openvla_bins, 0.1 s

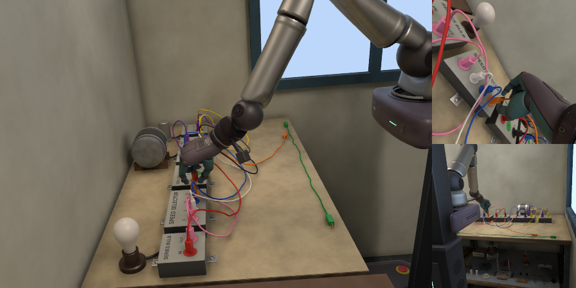R -59 95 1035, -12 72 69, -97 5 -22, 11, tips 14 28 124, 15 66 125, 7 44 72, -10 41 64, -22 40 58. Base. Camera 580, -8 -91 -40

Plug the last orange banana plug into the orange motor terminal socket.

131 118 120 128 128 128 29 128 128 128 128 128 128 128 128 128 128 128 128 128 128 128 128 128 128
